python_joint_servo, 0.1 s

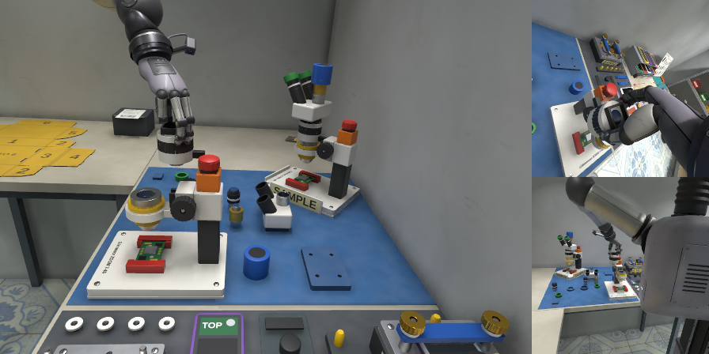R joints 119 -8 -73 118 39 -37 50, 238 -505 236, 0 -1 -100, -67 -75 0, 49, tips 13 8 105, 20 70 105, 5 71 105, -9 36 47. Torso joints 822. Base. Camera -253 -767 413, 89 19 -42, 24 -97 7
arm.servo_j([2.071, -0.132, -1.271, 2.057, 0.686, -0.646, 0.867])
arm.gripper.move(0.049)
arm.move_thumb(0.013, 0.008, 0.105)
arm.move_index(0.020, 0.070, 0.105)
arm.move_middle(0.005, 0.071, 0.105)
arm.move_ring(-0.009, 0.036, 0.047)
torso.move(0.822)
base.move(0.000, 0.000, 0.000)

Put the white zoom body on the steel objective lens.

arm.servo_j([2.146, -0.135, -1.244, 2.234, 0.710, -0.499, 0.776])
arm.gripper.move(0.035)
arm.move_thumb(0.014, 0.027, 0.103)
arm.move_index(0.019, 0.060, 0.104)
arm.move_middle(0.005, 0.063, 0.104)
